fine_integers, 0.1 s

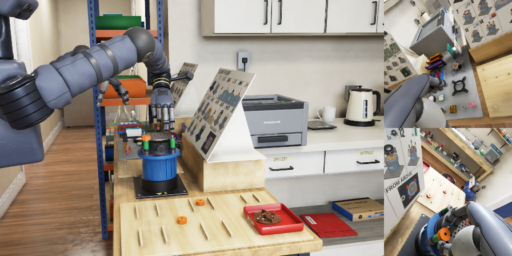R 527 -55 191, -1 -3 -100, -41 -91 4, 23, tips 16 28 124, 24 67 126, 6 63 125, -10 43 56, -22 42 50. L 471 306 240, 0 0 -100, -100 0 0, 96, tips 15 12 123, 21 -106 124, 4 -106 125, -13 -107 122, -28 -104 102. Base. Camera -62 -1149 446, 52 83 -20, 85 -53 -1
52679,-5457,19147,30378,-6527,-110,2255,1632,2779,12423,2405,6725,12583,577,6344,12497,-970,4333,5554,-2195,4151,5047,47122,30557,24007,22207,-22212,6,9600,1509,1200,12308,2107,-10567,12423,400,-10621,12530,-1251,-10689,12155,-2812,-10440,10220,0,0,0

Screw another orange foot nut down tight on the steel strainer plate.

52797,-5645,19149,31020,35,30,2878,1634,2450,12426,2409,6970,12586,579,6592,12492,-983,4290,5564,-2129,4067,5103,47148,30493,23992,22213,-22212,-10,9600,1510,1197,12310,2107,-10566,12423,400,-10620,12530,-1251,-10689,12155,-2812,-10440,10220,-3,15,0
